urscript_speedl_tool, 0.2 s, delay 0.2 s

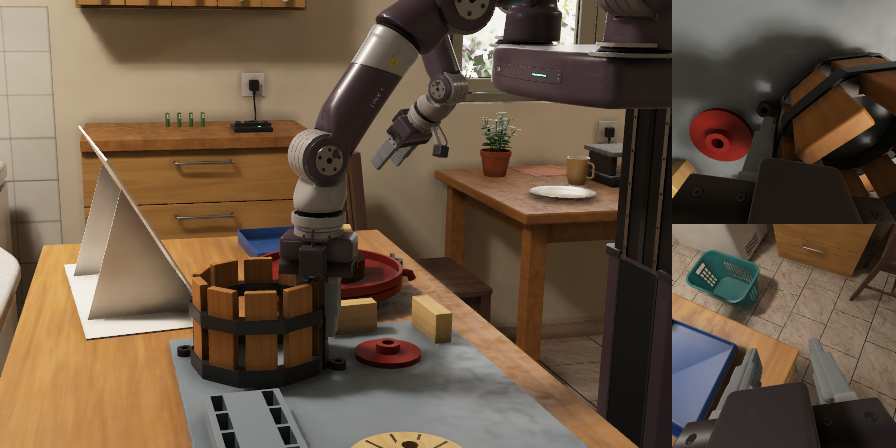R 114 300 1900, -50 73 47, 67 -1 74, 54. L -19 396 1111, 1 100 0, -98 1 20, 24. Base. Camera 465, 0 23 97, 100 -1 0

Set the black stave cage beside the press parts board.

speedl(in_tool([0.000, 0.002, -0.001, 0.00, 0.00, 0.00]), a=5) # right
rq_move(109) # right
speedl(in_tool([-0.003, 0.001, 0.015, 0.02, 0.00, -0.01]), a=5) # left
rq_move(149) # left
set_base([0.000, 0.000, 0.00])
